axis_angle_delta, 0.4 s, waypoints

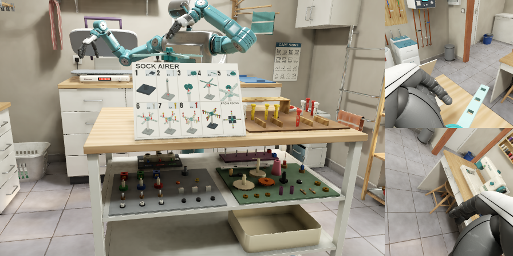R 389 -551 1132, 0 0 -100, 100 0 0, 96, tips 15 -12 123, 21 106 124, 4 106 125. L 432 157 1252, 28 -58 -77, -89 -45 0, 28, tips 15 -17 124, 15 -76 125, 6 -44 74. Base. Camera 1560 1115 1208, -78 -56 -27, -59 81 2

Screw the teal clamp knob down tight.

right position: 0.0 0.0 0.0; rotation: 0.80 -0.54 0.26 0.1
left position: -0.1 -0.2 -1.2; rotation: 0.46 0.37 0.81 30.9; gripper: 2.8; thumb: 0.0 0.0 0.0; index: 0.0 0.0 0.0; middle: 0.0 0.0 0.0
base: 0.0 0.0 0.0
